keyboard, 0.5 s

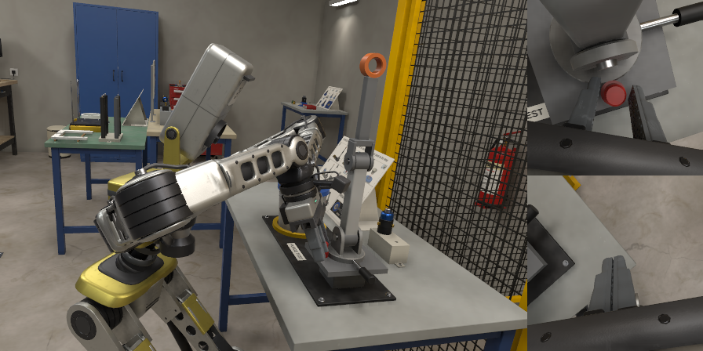R 136 347 695, 37 92 -9, -25 0 -97, 0. L 188 426 909, 40 91 -10, -24 0 -97, 32. Base. Camera 538, 2 27 96, 100 -8 0

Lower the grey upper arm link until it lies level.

R> z5 L> a5 r12 w2 z4
